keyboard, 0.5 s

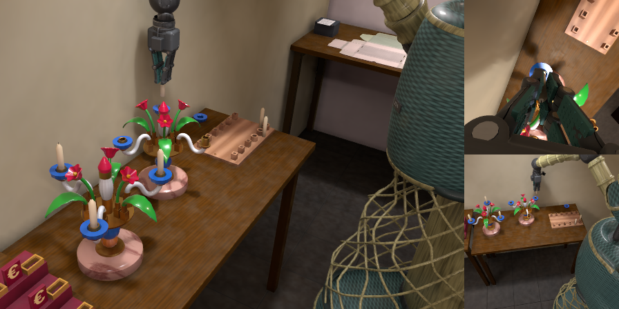R -161 594 1371, -1 100 -3, 94 0 -33, 7. Base. Camera 885, 4 53 85, 100 -8 0

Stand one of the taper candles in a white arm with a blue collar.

> a1 f3 s2 x7
